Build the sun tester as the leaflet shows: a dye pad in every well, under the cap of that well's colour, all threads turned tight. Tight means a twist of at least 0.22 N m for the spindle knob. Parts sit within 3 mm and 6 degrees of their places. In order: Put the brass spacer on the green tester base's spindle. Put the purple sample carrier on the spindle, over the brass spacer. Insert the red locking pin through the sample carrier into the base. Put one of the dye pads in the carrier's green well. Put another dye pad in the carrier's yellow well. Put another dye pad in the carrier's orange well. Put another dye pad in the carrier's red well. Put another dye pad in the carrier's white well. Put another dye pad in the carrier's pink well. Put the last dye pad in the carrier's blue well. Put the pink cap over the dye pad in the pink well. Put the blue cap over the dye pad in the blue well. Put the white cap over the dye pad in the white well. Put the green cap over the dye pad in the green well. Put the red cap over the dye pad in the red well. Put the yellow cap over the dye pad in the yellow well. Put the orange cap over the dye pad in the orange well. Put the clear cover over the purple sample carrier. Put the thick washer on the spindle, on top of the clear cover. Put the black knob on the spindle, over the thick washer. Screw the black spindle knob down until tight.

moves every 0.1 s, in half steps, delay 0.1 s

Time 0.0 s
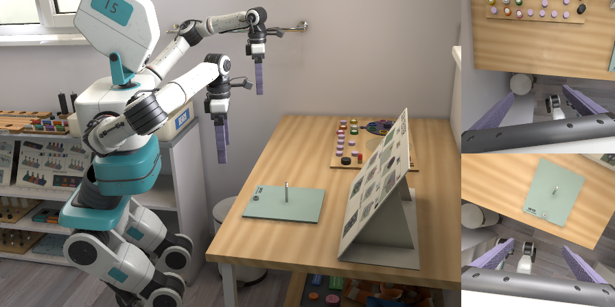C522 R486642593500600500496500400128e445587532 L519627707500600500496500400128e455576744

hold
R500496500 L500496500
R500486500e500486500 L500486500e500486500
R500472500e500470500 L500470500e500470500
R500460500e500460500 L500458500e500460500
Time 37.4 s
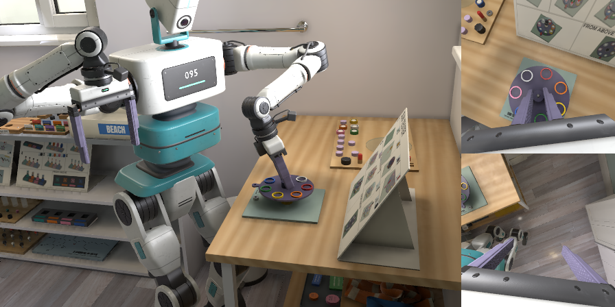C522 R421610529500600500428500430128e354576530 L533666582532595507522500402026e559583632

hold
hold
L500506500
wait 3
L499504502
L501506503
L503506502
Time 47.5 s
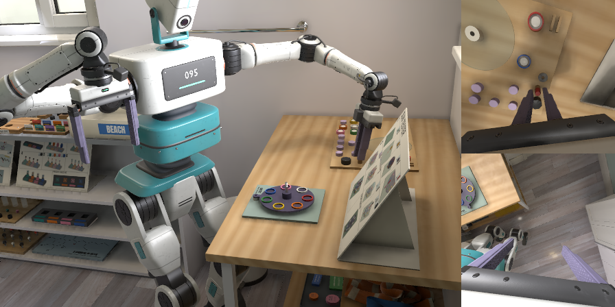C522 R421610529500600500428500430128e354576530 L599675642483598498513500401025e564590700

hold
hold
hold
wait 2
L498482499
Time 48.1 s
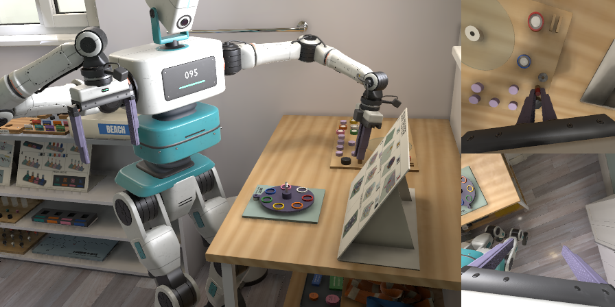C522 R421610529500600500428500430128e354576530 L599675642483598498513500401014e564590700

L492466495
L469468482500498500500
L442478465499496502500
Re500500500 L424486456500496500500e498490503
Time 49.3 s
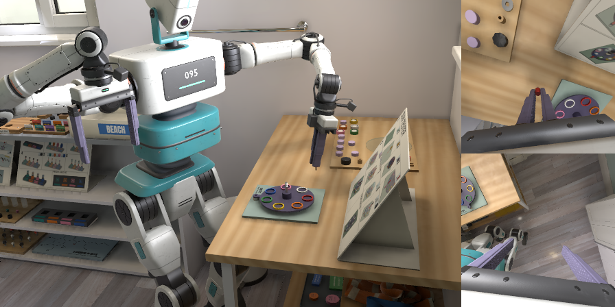C522 R421610529500600500428500430128e354576530 L555668616483599497521501402014e566587694

L410500447499494502500
L410500447499496502500
L410500447499496502500
L410500447499494502500e502498416
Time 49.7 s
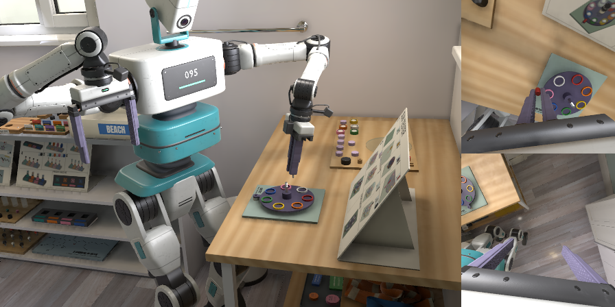C522 R421610529500600500428500430128e354576530 L532668603483598496525501403014e569588675

L412500448e496494410
L417500451498496499500
R500500500 L426502457498496499500
L440504464499496502500
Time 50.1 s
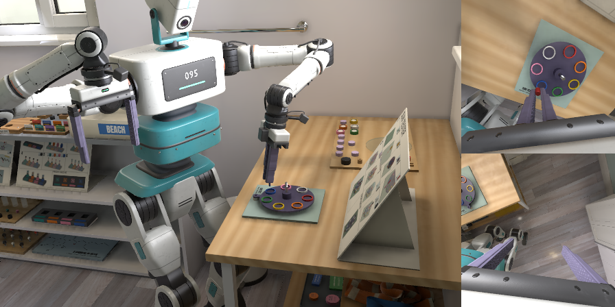C522 R421610529500600500428500430128e354576530 L516668593484599496528500404014e568587660

L454504472
L471504482499498502500
L487504491
L495504497
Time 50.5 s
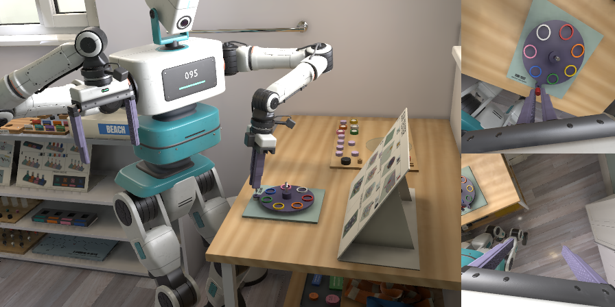C522 R421610529500600500428500430128e354576530 L507669588483598495530500405014e566588648

hold
hold
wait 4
L500502500
L502506501
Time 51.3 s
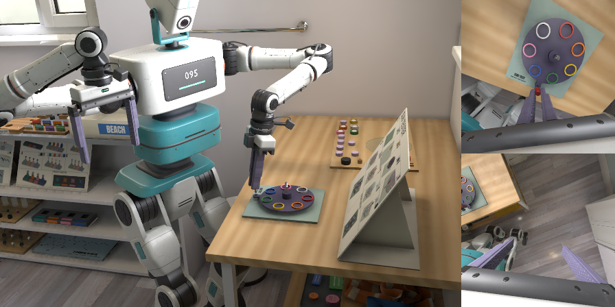C522 R421610529500600500428500430128e354577530 L507669588483598495530500405014e566589648

L502510501
L500510500
L500508500
L500508500
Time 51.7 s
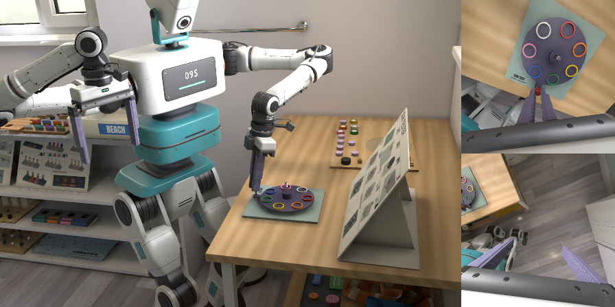C522 R421610529500600500428500430128e354577530 L507671588483598495530500405014e566590648

L500506500
L498504499
L498504499
L500506500
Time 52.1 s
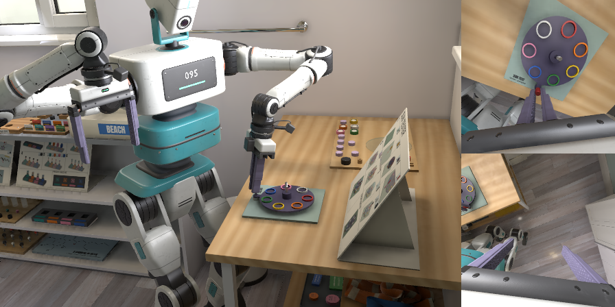C522 R421610529500600500428500430128e354577530 L507673588483598495530500405014e566590647

L500508500
L500510500
L500508500
L500506500
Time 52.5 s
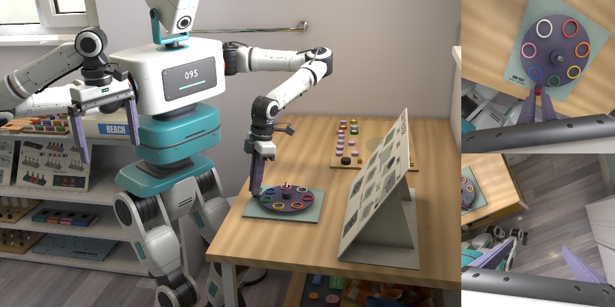C522 R421610529500600500428500430128e354577530 L507675588483598495530500405014e566591647

hold
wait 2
L500500500500500500510
hold
hold
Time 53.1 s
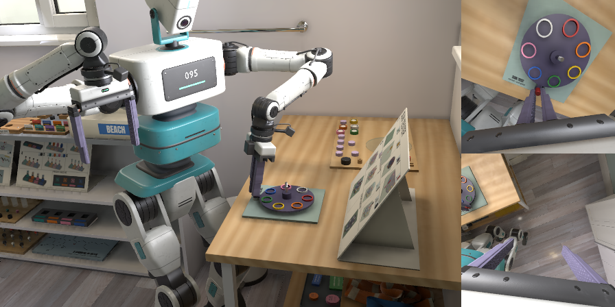C522 R421610529500600500428500430128e354577530 L507675588483598495530500405019e565592647

hold
L502490501
L503474502
L516466515501502498500
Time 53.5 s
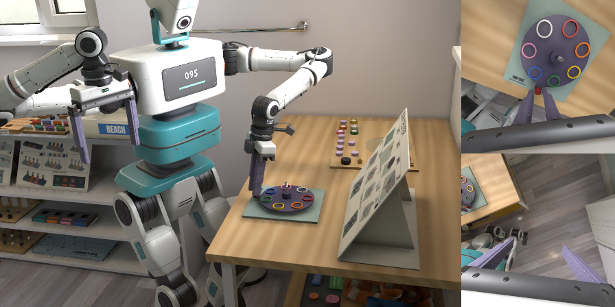C522 R421610529500600500428500430128e354577530 L507672588483598495530500405024e566590648

L538474537499506497500
L558484554500508496500e515480572
L569490566502508497500e513482587
L576496570502510497500
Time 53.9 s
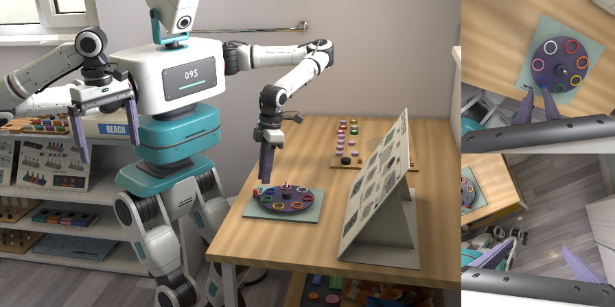C522 R421610529500600500428500430128e354576530 L519668599485599496525500403024e569586664

L578500572503510495500
L576500573503510495512
L576500573502510494500
L578500572502510494500
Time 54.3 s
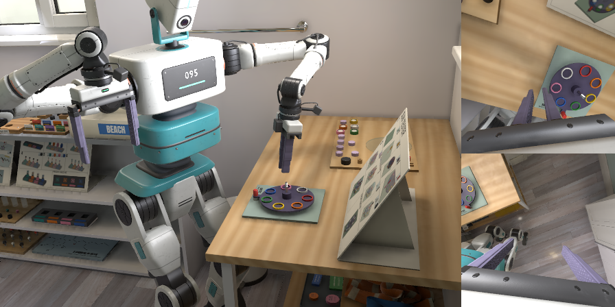C522 R421610529500600500428500430128e354577530 L536668615489599497518499402025e568586687

L578500572502510494500
L576500570502510494500
L578500572503510495500
L579500570502508494500
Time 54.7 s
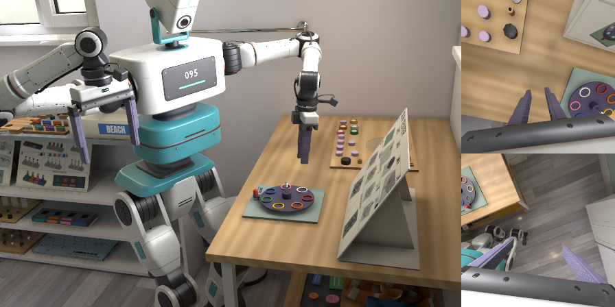C522 R421610529500600500428500430128e354577530 L553668631492600499510500400036e561588706

L576500570502508494500
L576500570502510494500
L578502572502510494500
L574504569502510494500
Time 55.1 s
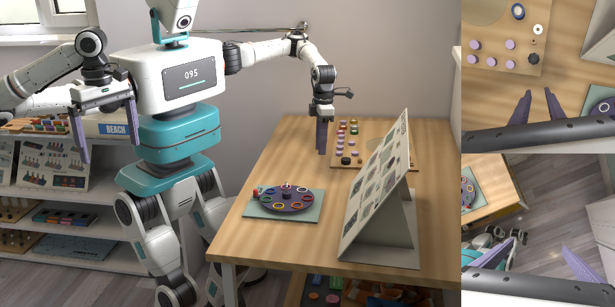C522 R421610529500600500428500430128e354577530 L568668645495600499504499400036e555589716

L569504563502510494500
L558504554500508496500
L547506542502506497500
L532508528502504497500
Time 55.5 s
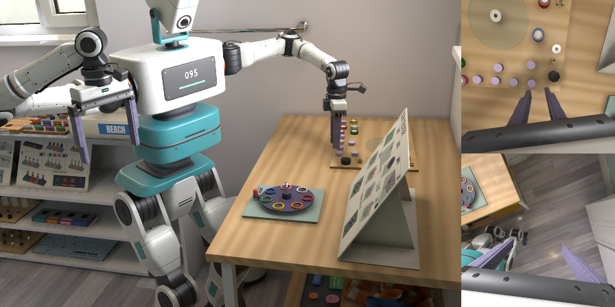C522 R421610529500600500428500430128e354577530 L584669659498600500497500400036e548589724

L518508516
L507504507
hold
L500500500
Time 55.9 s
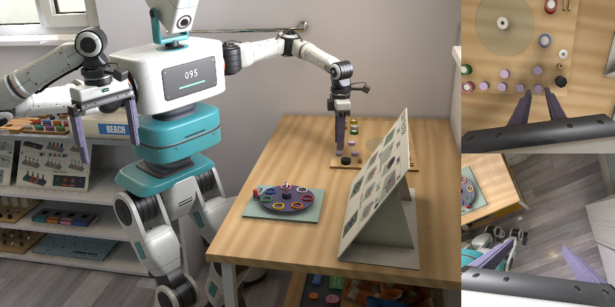C522 R421610529500600500428500430128e354576530 L586670662499600500496500400036e548589725

hold
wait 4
L500512500
L500526500
L500530500
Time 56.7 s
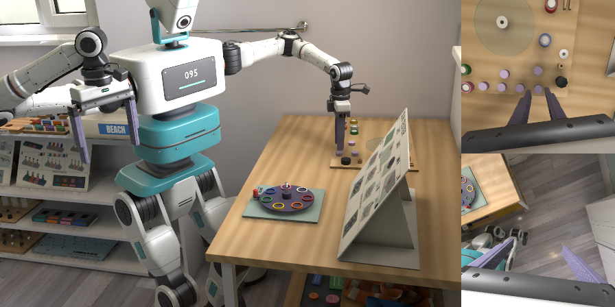C522 R421610529500600500428500430128e354576530 L586673662499600500496500400036e548590724

L500528500
L500522500
L498516499
L498512499
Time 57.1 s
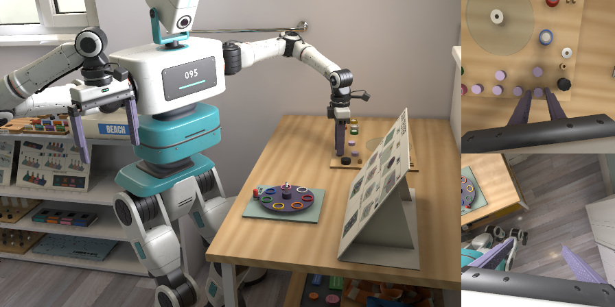C522 R421610529500600500428500430128e354576530 L586678662499600500496500400036e549590723

L500506500
L500502500
hold
L500500500500500500480
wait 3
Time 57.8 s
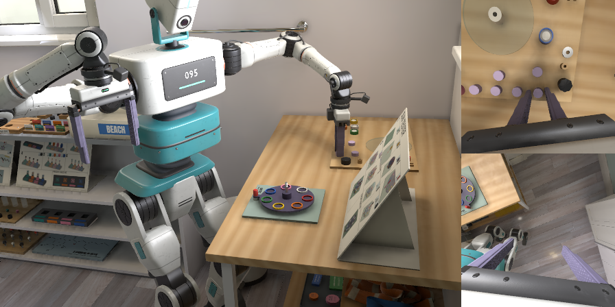C522 R421610529500600500428500430128e354576530 L586679662500600500496500400036e549590723

hold
hold
hold
hold
L496482495
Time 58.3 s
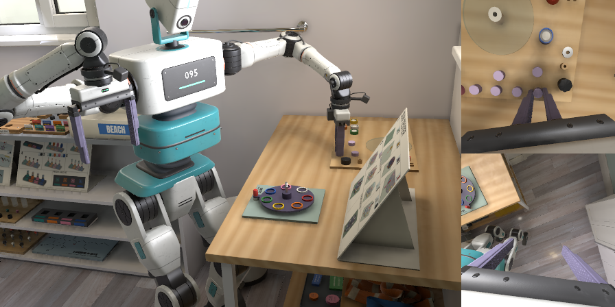C522 R421610529500600500428500430128e354576530 L586679662500600500496500400024e549590723

L489466488500502500500
L475460472500504500500
L461462453500506500500
L447470435500508500500
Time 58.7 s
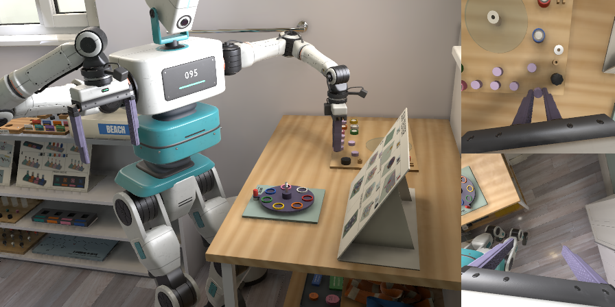C522 R421610529500600500428500430128e354576530 L582672657500600500494500400024e549590723

L437480424500510500500
L432490421499510502500
L431498419499508502500
L431500419499510502500e544496428
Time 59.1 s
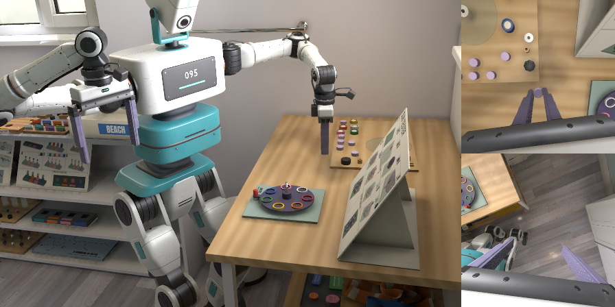C522 R421610529500600500428500430128e354576530 L566668638500600500486500401024e558590712

L431500419499510502500e541492422
L433500419499510502500
L433500419499510502500
L431500419499510502500
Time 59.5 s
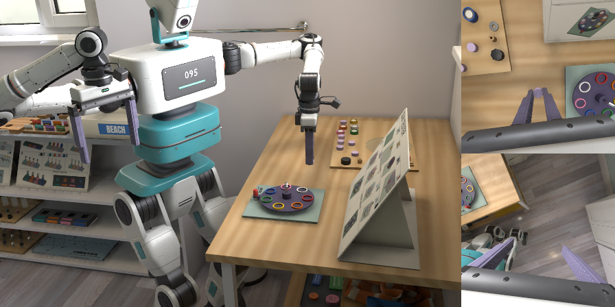C522 R421610529500600500428500430128e354576530 L551668620500600501478501402024e567589692

L431500419500510500500
L432500418498510499500e513496394
L433500419497510501500
L432500421499510502500
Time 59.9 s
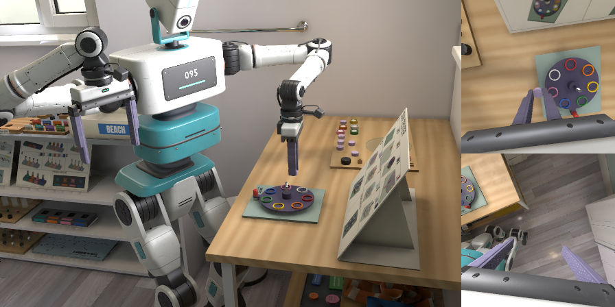C522 R421610529500600500428500430128e354576530 L535668602500600501471501404024e569589667

L432502421499510502500
L437504424497508501500
L444506433497508501500
L454508446498506499500
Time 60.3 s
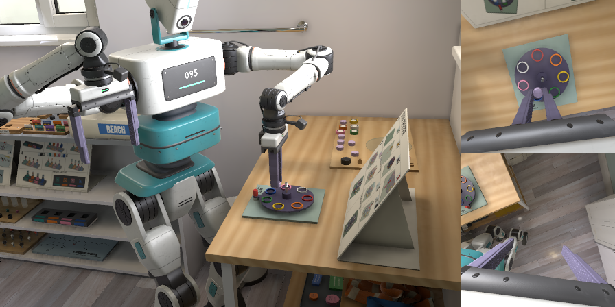C522 R421610529500600500428500430128e354576530 L523669587500600501465501406024e566590650

L467510459498506499500
L482510476
L492508490
L498506496499500502500
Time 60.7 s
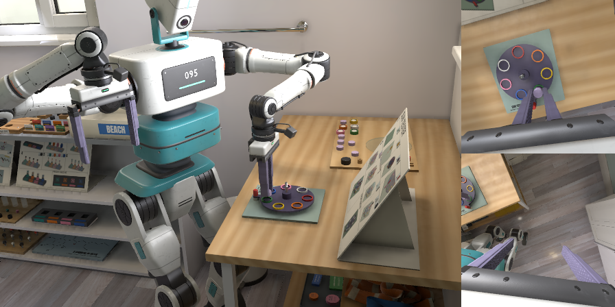C522 R421610529500600500428500430128e354576530 L516671579500600500462500408024e562592638

L498502499
hold
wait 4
L500504500
L500510500
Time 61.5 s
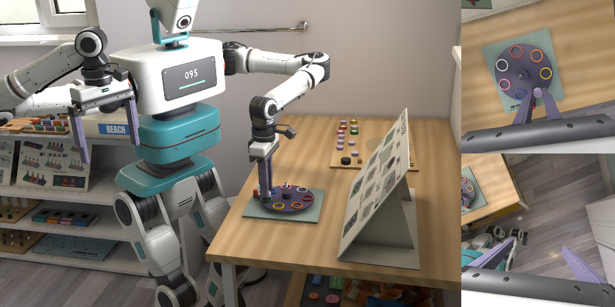C522 R421610529500600500428500430128e354576530 L516671579500600500462500408024e562593638

L499512502
L499510502
L500508500
L500508500
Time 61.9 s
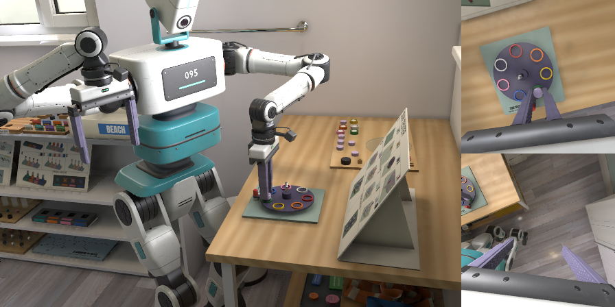C522 R421610529500600500428500430128e354576530 L516673579500600500462500408024e562594638

L500508500
L500506500
hold
hold
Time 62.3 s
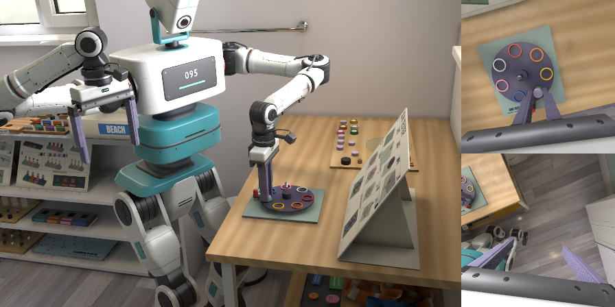C522 R421610529500600500428500430128e354576530 L516675579500600500462500408024e561595638

hold
L500500500500500500510
hold
hold
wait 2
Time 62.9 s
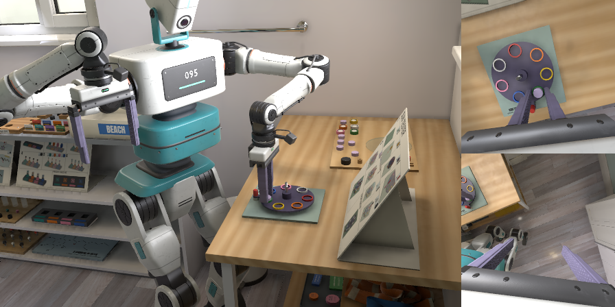C522 R421610529500600500428500430128e354576530 L516675579500600500462500408034e561595638

hold
L500490500
L500470500
L509458508
L525458523e515468531
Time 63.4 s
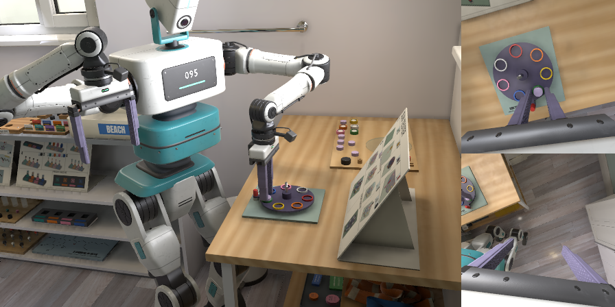C522 R421610529500600500428500430128e354576530 L516672579500600500462500408034e562593638

L546466544
L564482560
L573494571
L578498574
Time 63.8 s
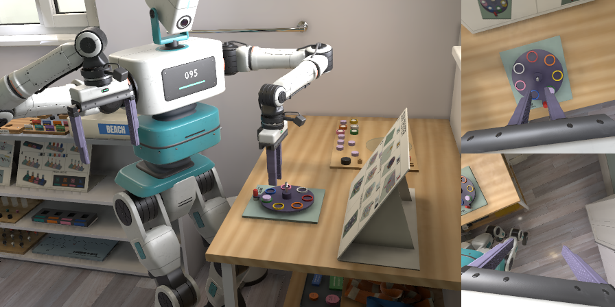C522 R421610529500600500428500430128e354577530 L527665590500600499462499408034e568588657

L576498573
L576500573
L576500573
L576500573
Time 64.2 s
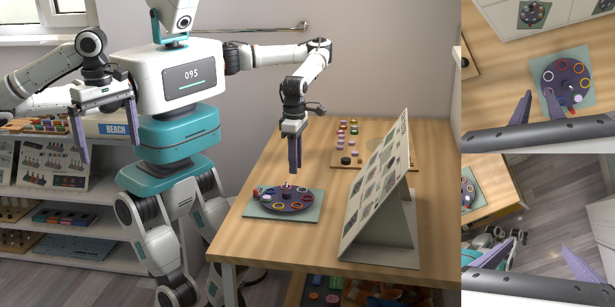C522 R421610529500600500428500430128e354577530 L542664604499600499462499408034e569588675

L576500573e482496586
L576500573e478496581
L576500573e476500575
L576502573e474502569
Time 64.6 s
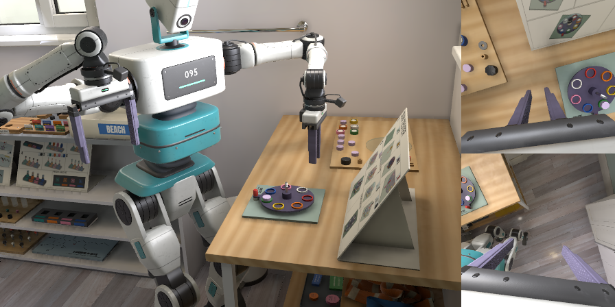C522 R421610529500600500428500430128e354576530 L560664621499600499462499408034e565588696

L576500573
L576500573
L576500573
L575502572
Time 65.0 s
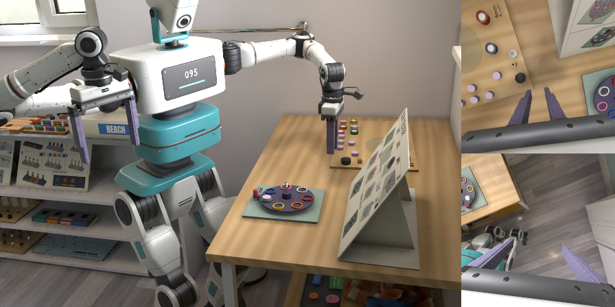C522 R421610529500600500428500430128e354576530 L579664639499600500462499408034e557588713

L573506568
L569510563
L558514554
L542518542
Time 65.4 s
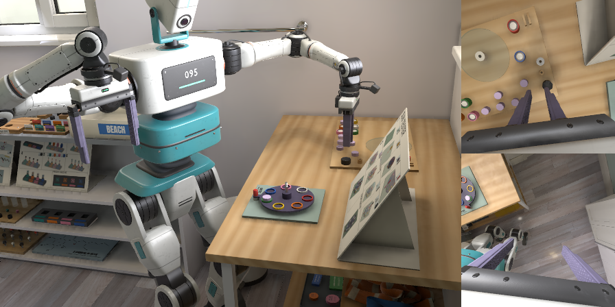C522 R421610529500600500428500430128e354576530 L595666654499600500462499408034e554589717

L528520527
L514516511
L505510503
hold
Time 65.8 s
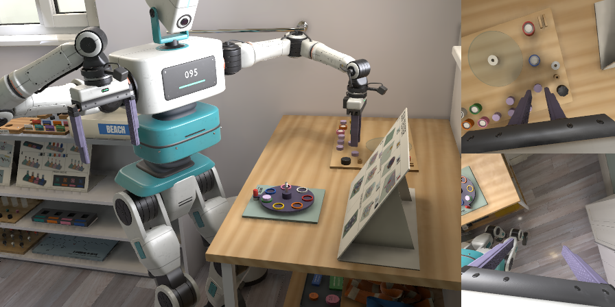C522 R421610529500600500428500430128e354576530 L600670659499600500462500408034e554589717

hold
hold
hold
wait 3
L500512500
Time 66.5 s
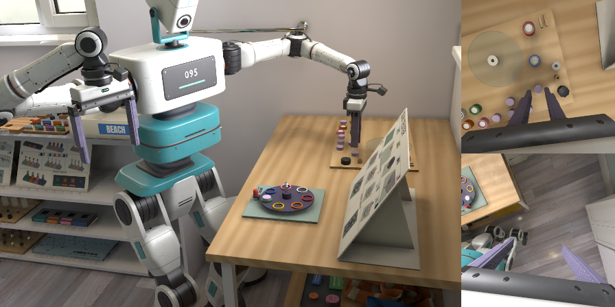C522 R421610529500600500428500430128e354576530 L600670659500600500462500408034e554589717

L500524500
L500530500
L500528500
L499522502
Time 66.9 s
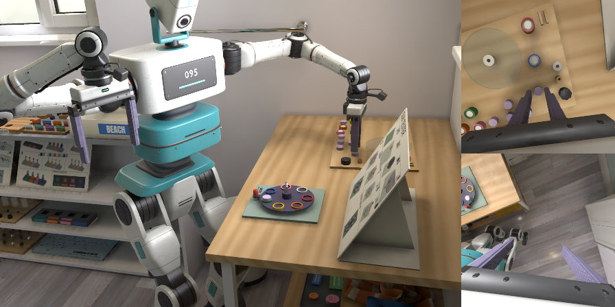C522 R421610529500600500428500430128e354576530 L600676659500600500462500408034e555590716

L498516499
L498512499
hold
L500502500
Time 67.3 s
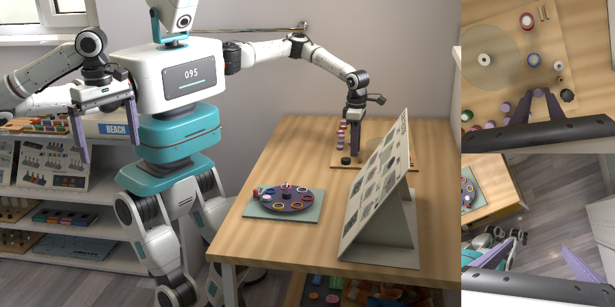C522 R421610529500600500428500430128e354576530 L600679659500600500462500408034e555590716

L500502500500500500482
hold
hold
hold
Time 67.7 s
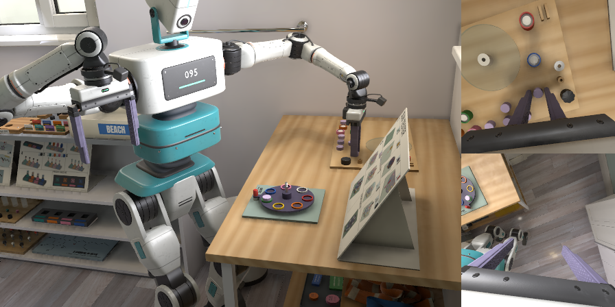C522 R421610529500600500428500430128e354576530 L600679659500600500462500408024e555590716

hold
hold
hold
L500498500500500500490
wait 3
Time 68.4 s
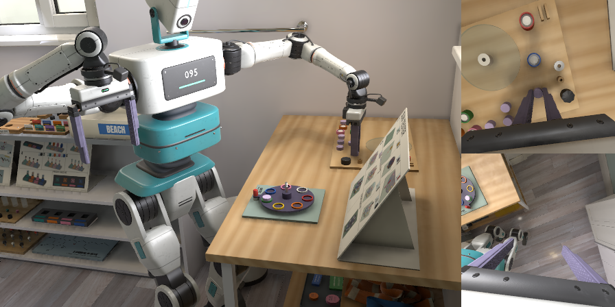C522 R421610529500600500428500430128e354576530 L600679659500600500462500408024e555590716

L501482498
L499462497
L493442493
L486430484
